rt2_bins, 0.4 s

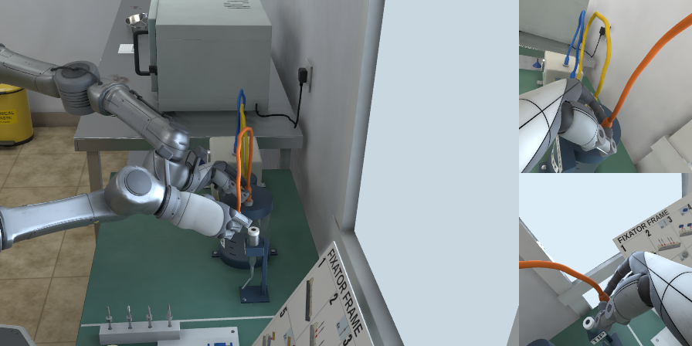R 868 -195 247, 40 73 -55, 86 -51 -4, 2, tips 18 39 122, 18 66 123, 7 49 68, -11 47 60. L 872 -9 194, 84 1 -54, 4 -100 4, 1, tips 18 -41 122, 18 -67 123, 7 -49 67, -11 -47 60. Base. Camera 990 -1242 919, -7 88 -48, 99 10 4

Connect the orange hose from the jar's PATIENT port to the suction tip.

0 128 128 128 128 128 128 255 128 128 128 128 128 128 128 128 128 128 128 128 129 128 118 128 128 128 254 127 128 128 128 128 127 128 128 128 128 128 128 128 128 128
